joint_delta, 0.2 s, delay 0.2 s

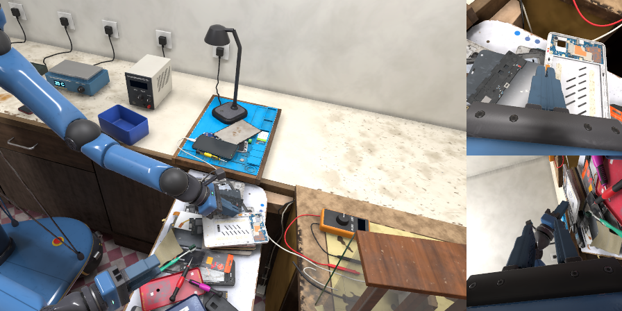R joints 9 28 73 84 -63 -166, 727 -118 136, 59 80 -2, -4 1 -100, 30. L joints -12 52 41 -34 -55 -134, 848 156 65, 69 32 -65, 41 -91 -2, 2. Torso joints 477. Camera 960 -459 838, -15 74 -66, 96 27 8

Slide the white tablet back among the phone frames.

R500500498501500499500 L500500496498502503524
